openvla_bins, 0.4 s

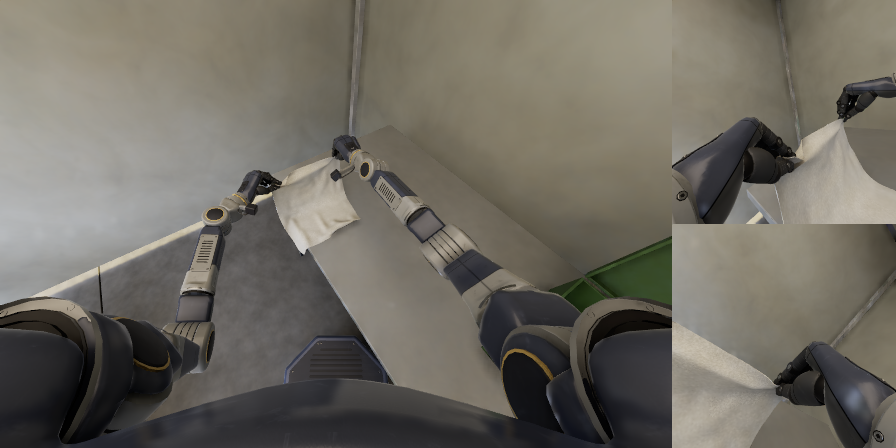R -1 -254 823, -27 -1 96, -36 -93 -11, 0, tips 12 42 125, 22 48 125, 4 51 127, -12 47 122, -28 48 110. L -204 -136 768, 55 -8 83, 7 100 6, 0, tips 16 -42 125, 25 -50 126, 4 -49 126, -12 -47 122, -28 -49 109. Base. Head 0 57. Camera 751, 0 -54 -84

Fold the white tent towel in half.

127 126 134 128 128 128 0 128 128 128 128 128 128 128 128 128 128 128 128 128 128 128 125 127 133 128 128 128 0 128 128 128 128 128 128 128 128 128 128 128 128 128 128 128 128 128 128 128 128
